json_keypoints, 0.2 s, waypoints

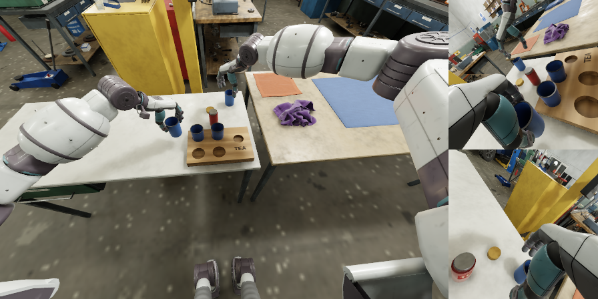R 876 -90 959, 0 0 -100, 84 55 0, 83, tips 21 6 153, 30 110 154, 6 110 154. L 679 187 935, 1 0 -100, -75 67 -1, 55, tips 21 -18 153, 30 -95 155, 5 -92 154. Base. Camera 178 -6 1445, 55 -5 -83, -9 -100 0
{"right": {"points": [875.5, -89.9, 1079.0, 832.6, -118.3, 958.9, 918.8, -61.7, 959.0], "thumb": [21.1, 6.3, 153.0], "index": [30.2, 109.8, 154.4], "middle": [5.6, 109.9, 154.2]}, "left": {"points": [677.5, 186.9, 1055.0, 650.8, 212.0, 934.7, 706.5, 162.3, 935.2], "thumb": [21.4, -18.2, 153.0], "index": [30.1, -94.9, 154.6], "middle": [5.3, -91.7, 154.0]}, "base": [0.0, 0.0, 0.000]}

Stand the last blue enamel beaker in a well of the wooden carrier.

{"right": {"points": [911.6, -101.3, 1078.0, 867.7, -128.2, 958.0, 955.9, -74.6, 958.0], "thumb": [21.2, 6.3, 153.0], "index": [30.1, 110.0, 154.3], "middle": [5.7, 110.1, 154.2]}, "left": {"points": [642.5, 179.1, 1055.0, 620.8, 200.0, 935.0, 664.5, 158.9, 934.9], "thumb": [22.2, -30.3, 151.5], "index": [29.5, -86.8, 152.9], "middle": [5.5, -88.3, 153.6]}, "base": [0.1, 0.1, 0.000]}
